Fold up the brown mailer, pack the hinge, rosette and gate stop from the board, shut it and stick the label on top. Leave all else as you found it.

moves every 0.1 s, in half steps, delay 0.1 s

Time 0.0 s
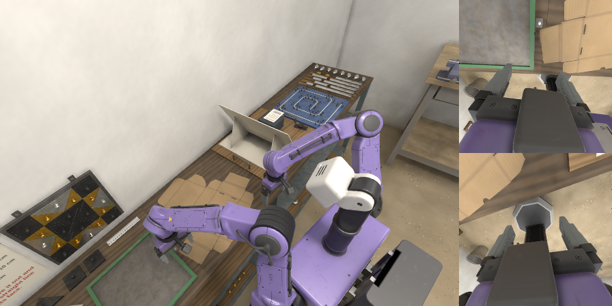C546 R526717391500600500576500565094e605643411 L434709334500600500576500565094e511631311

hold
R500496500 L500496500
R500484500e500484500 L500484500e500484500
R500464500e500466500 L500464500e500466500
R500446500e502448499 L500446500e502450499
R500434500e502442496 L500434500e500442497
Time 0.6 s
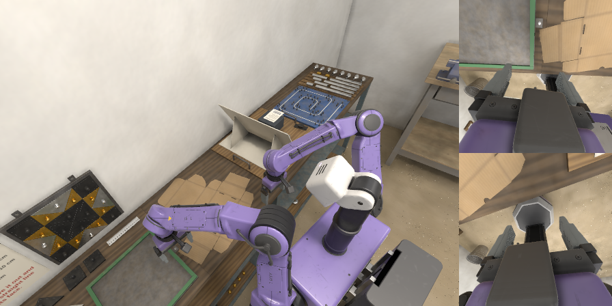C546 R526714391500600500576500565094e605639411 L434706334500600500576500565094e511627311

R500434500e502440496 L500434500e502442496
R500438500e502442499 L500438500e500442497
R500442500e500444500 L500444500e500444500
R500444500e500444500 L500444500e500444500
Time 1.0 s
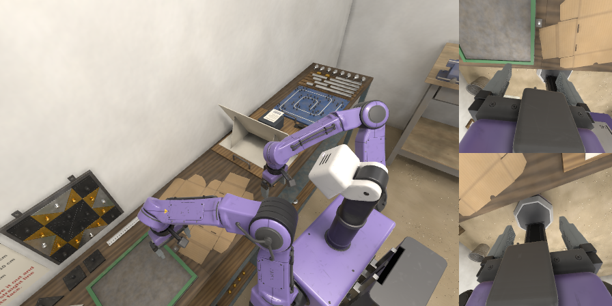C546 R526704391500600500576500565094e606629411 L434696334500600500576500565094e511617310

R500446500e500444500 L500446500e500444500
R500450500e498446501 L500450500e500444503
R502460499e496450505 L500460500e498448504
hold
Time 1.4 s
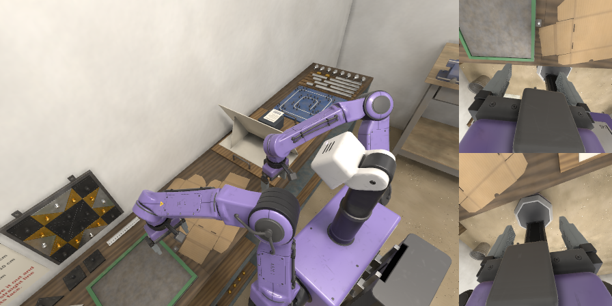C546 R526695391500600500576500565094e605621411 L434687334500600500576500565094e511609310

R500490500
hold
L500498500
hold
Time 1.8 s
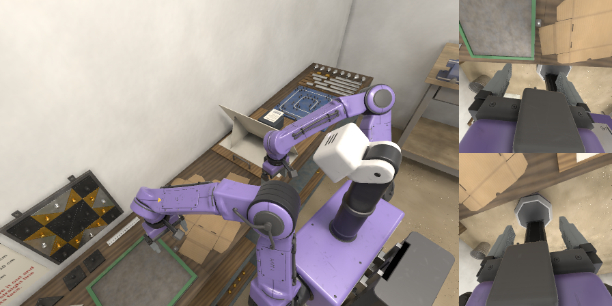C546 R526694391500600500576500565094e605619411 L434686334500600500576500565094e511607311

hold
hold
B500500497
B500500490
B500500480
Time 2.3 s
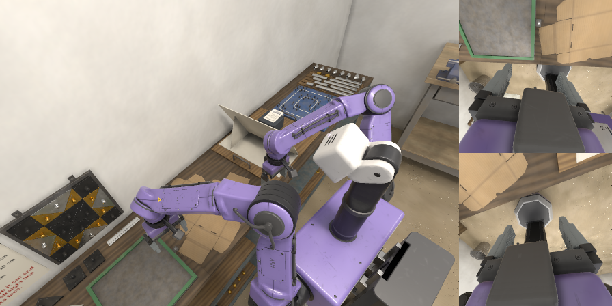C546 R527693391500600500576500565094e606619411 L434685334500600500576500565094e511607311

B500500469
R503500500 B500500458
L502498503 B500500449
R503500500 B500500441
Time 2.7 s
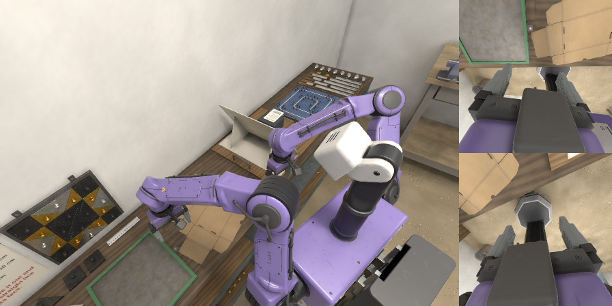C546 R534693394500600500582500557094e617619406 L437685347500600500582500557094e511607317

B500500434
L501500501 B500500427
B500500422
L502500501 B500500418
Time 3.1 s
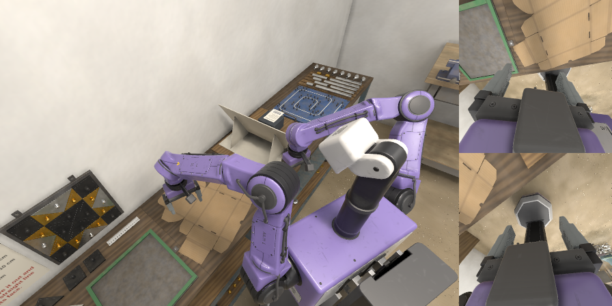C546 R551693399500600500591500541094e635619395 L446685371500600500591500540094e514607329

B500500416
R502498501 B500500414
B500500414
B500500415
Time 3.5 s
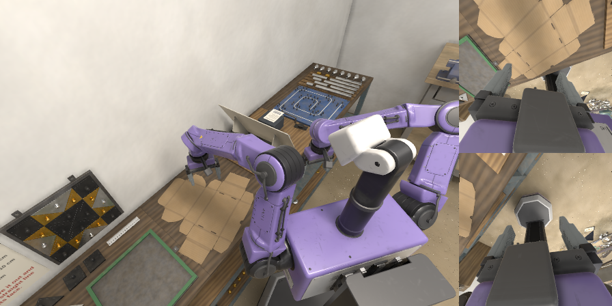C546 R573693401500600500598500518094e653619376 L464685399500600500598500518094e520607341

R501500498 B500500418
B500500422
B500500428
B500500435
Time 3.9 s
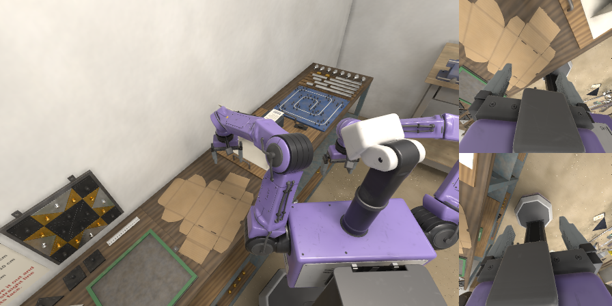C546 R593693397500600500600500495094e666619355 L487685420500600500600500495094e528607351

B500500442
B500500450
L498500500 B500500459
R498500502 B500500470
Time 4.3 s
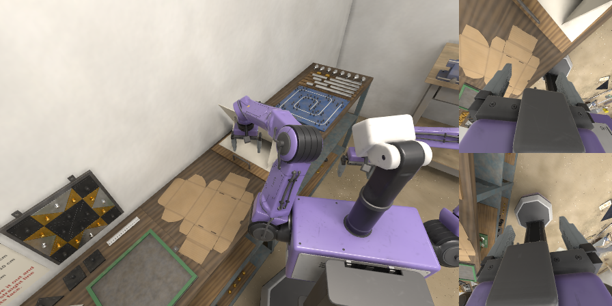C546 R606693392500600500598500479094e671619341 L505685432500600500598500479094e534607357

L496500498 B500500480
B500500491
L496500498 B495500499
R498500500 B486500506
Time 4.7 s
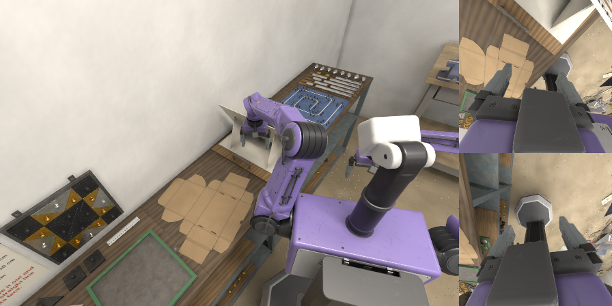C546 R610693390500600500597500474094e672619337 L511685435500600500597500474094e535607357

B473500512
B460499518
B449499522
R496496494 L496496492 B441499525
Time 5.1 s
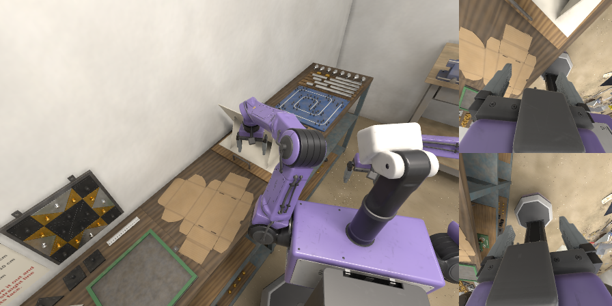C546 R604694381500600500597500478094e667619327 L504686421500600500597500478094e530607342

B436498526
B432498529
B431498528
B432498526
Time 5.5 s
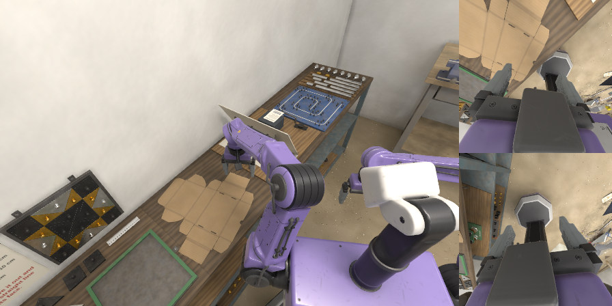C546 R593693357500600500599500485094e659619308 L489685390500600500599500485094e521606312

B436498526
B443499523
B452499519
B462499515
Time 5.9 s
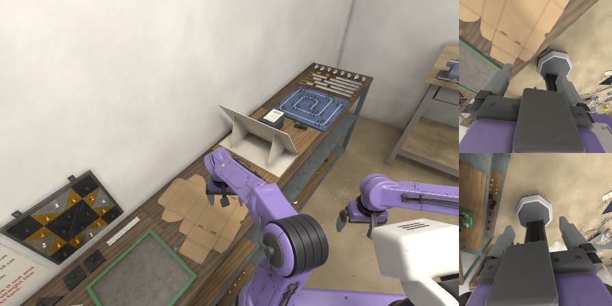C546 R584693333500600500600500492094e654619291 L478685358500600500600500492094e516606286

R501502504 B474500511
L501502506 B487500505
B498500505
R503502507 B505500513
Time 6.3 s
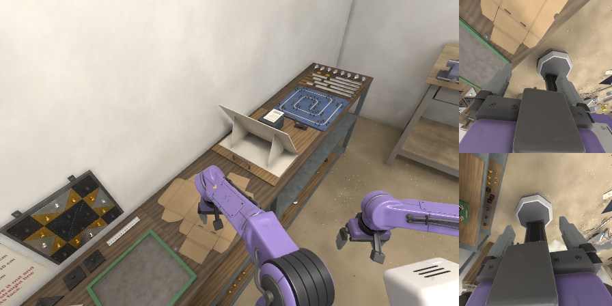C546 R581693324500600500600500495094e652619286 L474685347500600501600500495094e515606278

B511500526
R498500502 L498502500 B516500540
B520501551
L496502499 B523501560
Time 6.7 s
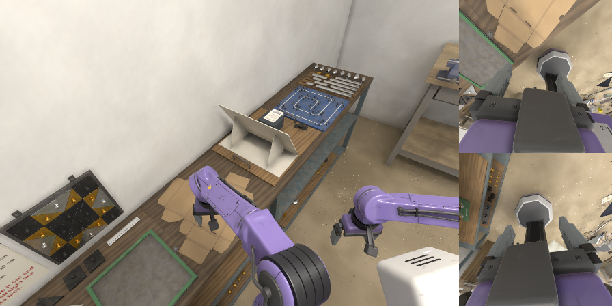C546 R574693332500600500600500503094e647619301 L467685346500600500600500502094e511606279

B527502568
B530502574
R497500501 L498500499 B532502579
B533502582
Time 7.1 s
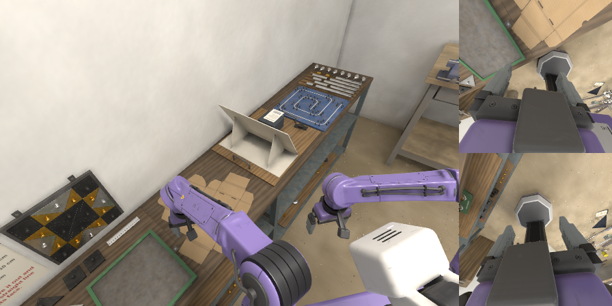C546 R555693345500600500598500522094e632619330 L447685337500600500598500522094e504606281

B534503585
B534503585
B533503580
L498500499 B531502574
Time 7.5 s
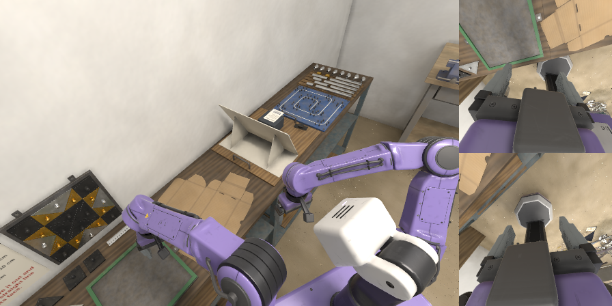C546 R529693355500600500590500544094e608619359 L426685322500600500590500544094e494606281

B529502569
B525502562
R501500499 B521501553
B517501540
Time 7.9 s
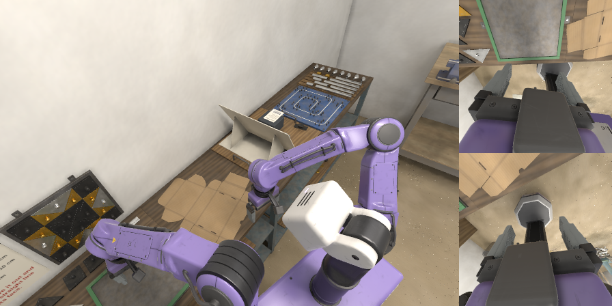C546 R507693359500600500579500561094e585619377 L412685307500600500579500561094e487606280

L503498500 B512501529
B507501518
R506498501
L504498502
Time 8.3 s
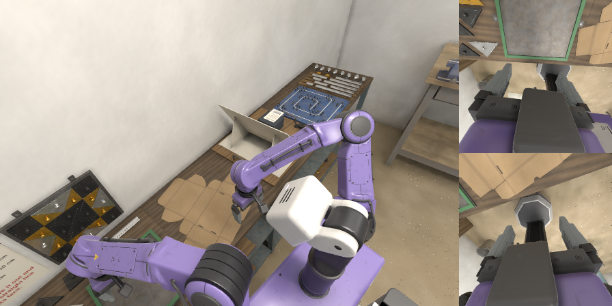C546 R498694360500600500575500567094e577619382 L407685301500600500575500566094e485606279

hold
L501500502
hold
hold
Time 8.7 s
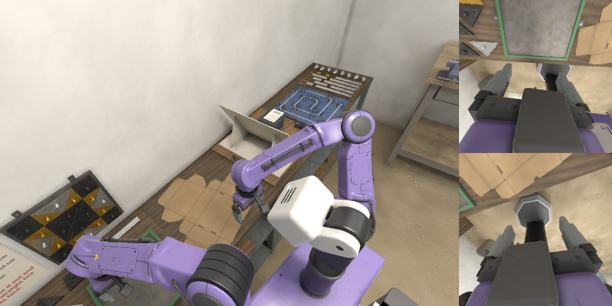C546 R499693360500600500575500566094e578619382 L408685301500600500575500566094e485606279

hold
hold
B500500500
L501502502499502498500
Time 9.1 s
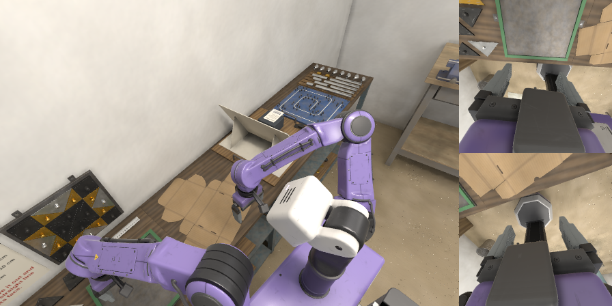C546 R499693360500600500575500566094e578619382 L408685301500600500575500566094e485606279

L502510511493506497500
L506522523488516494500e481504511
L513536540480526492500e468508517
L519550555475538488500e451512521
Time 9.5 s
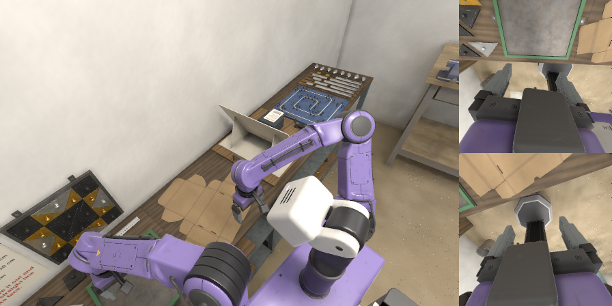C546 R499693359500600500575500566094e578619382 L408688304502600495579501561094e483607281

L525564572468548485500e439520532
L532574589466558482500e427526538
L542582607467566484500e417536542
L551584623471572483500e411544544
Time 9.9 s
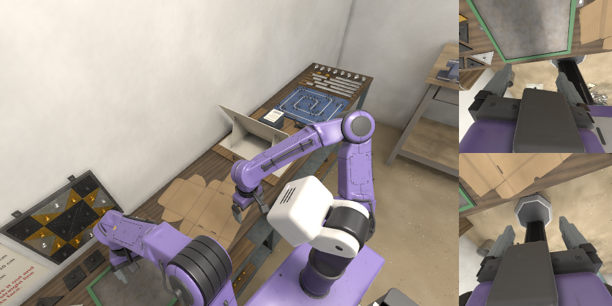C546 R499693360500600500575500566094e578618382 L413699316506597475594503535094e472611287

L558582635480574485500e407554545
L564576646488572486500e406564543
L566564653499568488500e405572538
L564550657509560489500e406580533
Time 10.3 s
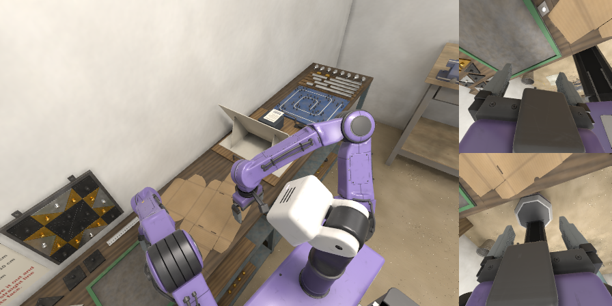C546 R499693360500600500575500566094e578619382 L423711338502593463600497496094e457620294

L556532656522550490500e410584528
L541516649528538491500e414588520
L521502636533524492500e423588514
L498492618534512493500e430586507
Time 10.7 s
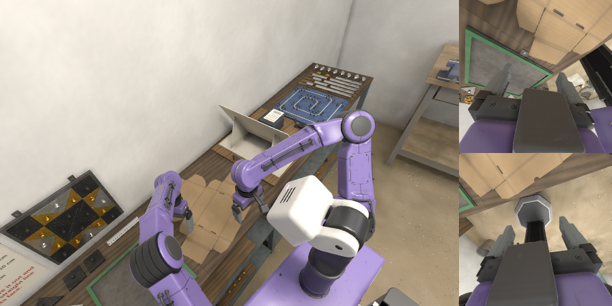C546 R499693360500600500575500566094e578619382 L431715362499597474595493471094e444634298

L478486598534502493500e438580501
L461484578531494496500e446574496
L452486557527488496500e454566493
L450490540522486497500e463552492
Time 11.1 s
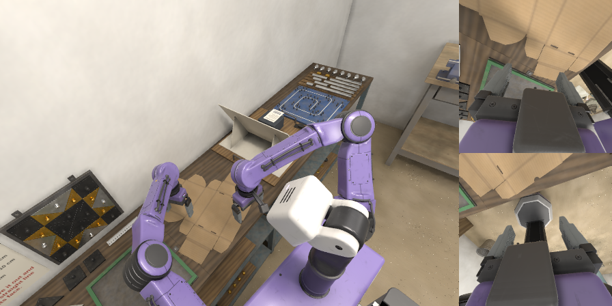C546 R499693360500600500575500566094e578619382 L426713376502600491595496471094e435646299

L455494526517486496500e473542492
L466496514511490498500e483526492
L478498508e492516496
L491498504503496501500e496506498
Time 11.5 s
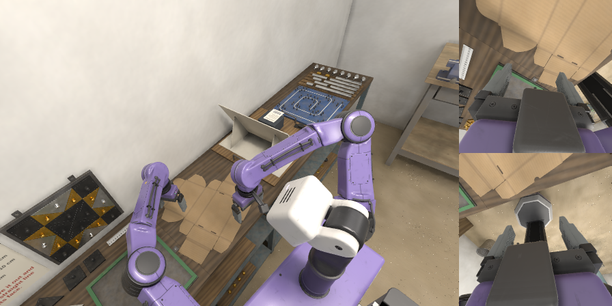C546 R499693360500600500575500566094e578619382 L420713380504600498597496477094e432652298

hold
L500500500
hold
hold
